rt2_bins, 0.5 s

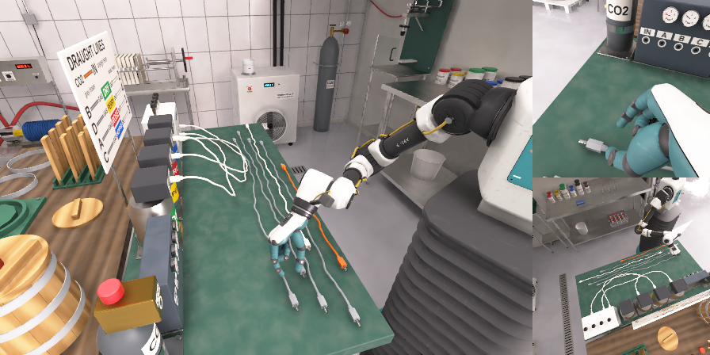R 429 -288 879, 19 49 -85, 93 -37 -1, 16, tips 15 25 124, 15 69 125, 6 44 74, -9 40 66, -22 39 60. Base. Camera 728 23 1444, -49 -67 -56, -80 60 -1

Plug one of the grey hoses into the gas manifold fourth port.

0 138 148 90 128 127 138 213 128 128 128 128 128 128 128 128 128 128 128 128 128 128 128 128 128 128
